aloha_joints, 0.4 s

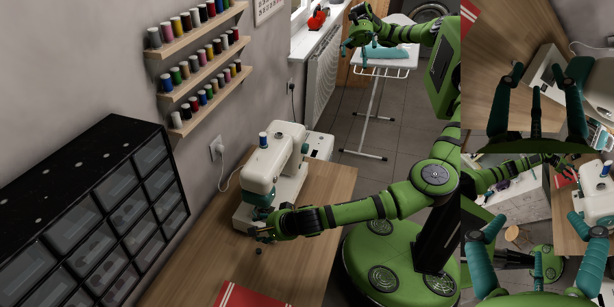R joints 50 57 -29 128 122 -65 141, 353 -62 484, -6 91 -41, 99 11 10, 102. L joints 41 59 -44 49 110 -49 -153, 586 497 162, 61 -30 -73, 65 -33 68, 55. Torso joints 829. Camera 427 1023 913, 31 -71 -63, -94 -32 -11
[0.711, 1.023, -0.772, 0.852, 1.921, -0.850, -2.668, 0.54, 0.867, 0.990, -0.513, 2.233, 2.138, -1.142, 2.469, 1.00, 0.829]

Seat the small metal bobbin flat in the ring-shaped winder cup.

[0.706, 1.008, -0.765, 0.832, 1.922, -0.848, -2.687, 0.54, 0.849, 0.994, -0.514, 2.236, 2.132, -1.136, 2.455, 1.00, 0.786]
